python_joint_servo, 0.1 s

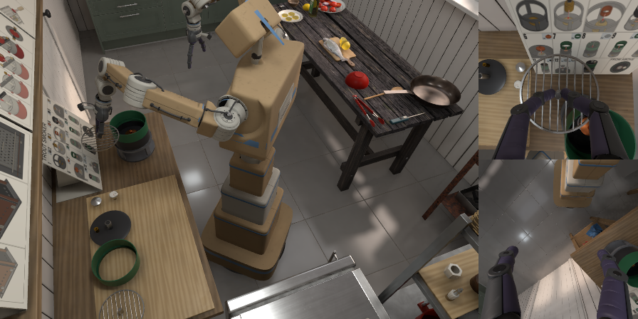R joints 133 18 -107 97 -84 39 75, 371 -175 1237, 0 0 -100, 0 100 0, 126, tips 0 -74 146, 0 74 147. L joints 113 17 -124 59 -77 10 -95, 563 348 1141, 26 28 -92, 71 -70 -1, 6, tips 0 12 145, 0 -11 146. Torso joints 628. Base. Camera -332 1029 2148, 24 -60 -77, -92 -39 2
right.servo_j([2.314, 0.313, -1.859, 1.695, -1.458, 0.685, 1.317])
right.gripper.move(0.126)
right.move_thumb(0.000, -0.074, 0.146)
right.move_index(0.000, 0.074, 0.147)
left.servo_j([1.971, 0.290, -2.155, 1.023, -1.341, 0.167, -1.663])
left.gripper.move(0.006)
left.move_thumb(0.000, 0.012, 0.145)
left.move_index(0.000, -0.011, 0.146)
torso.move(0.628)
base.move(0.000, 0.000, 0.000)

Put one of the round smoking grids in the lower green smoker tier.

right.servo_j([2.317, 0.313, -1.859, 1.692, -1.460, 0.689, 1.314])
left.servo_j([1.977, 0.182, -2.172, 1.069, -1.326, 0.206, -1.522])
left.gripper.move(0.000)
left.move_thumb(0.000, -0.003, 0.138)
left.move_index(0.000, 0.009, 0.136)
torso.move(0.627)
